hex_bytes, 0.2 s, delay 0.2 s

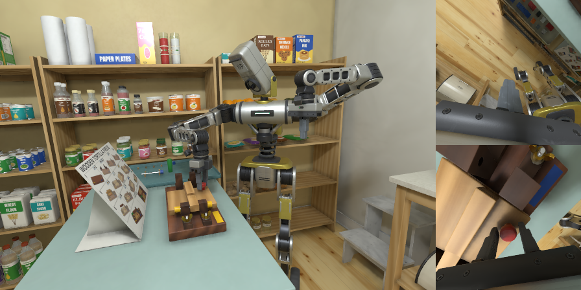R -82 361 918, 0 100 -1, 46 1 89, 38. L 319 151 847, 0 100 0, -66 0 75, 0. Base. Camera 439, -1 20 98, 100 4 0

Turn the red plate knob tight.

7FC7F880480E7F82ECA75800800800800800800FFF800800800
